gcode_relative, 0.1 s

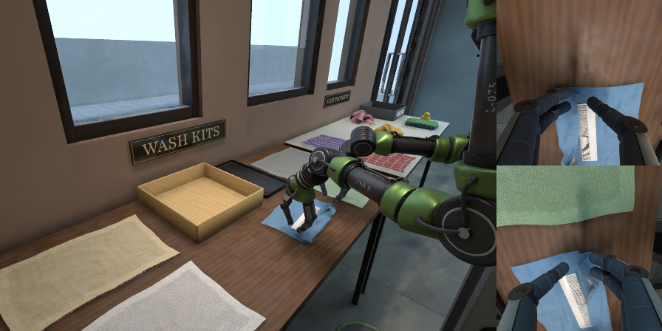R 369 -127 52, 0 0 -100, -100 8 0, 30, tips 0 -24 145, 12 23 146, -12 23 147. L 370 115 52, -1 0 -100, 100 -7 -1, 22, tips 0 20 145, 12 -19 147, -12 -19 147. Base. Camera 51 749 546, 58 -71 -41, -76 -64 4

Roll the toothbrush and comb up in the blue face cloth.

T1 G91 G1 X0.2 Y0.3 Z-3.1 A-0.4 B0.4 C1.8 S29.8
T2 G91 G1 X0.2 Y0.8 Z-2.2 A0.0 B0.3 C-1.1 S22.4
